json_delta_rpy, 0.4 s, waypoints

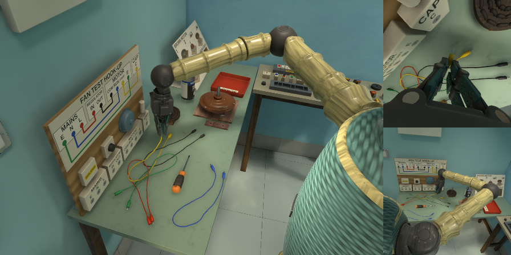R 754 -223 82, 0 11 -99, -70 -71 -8, 9. Camera 234 491 835, 36 -67 -65, -87 -49 2

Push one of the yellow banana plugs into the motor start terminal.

{"arm": {"position": {"x": -9.9, "y": 28.5, "z": 5.5}, "rotation": {"roll": 7.1, "pitch": -8.1, "yaw": 31.9}, "grip": 0.00}}
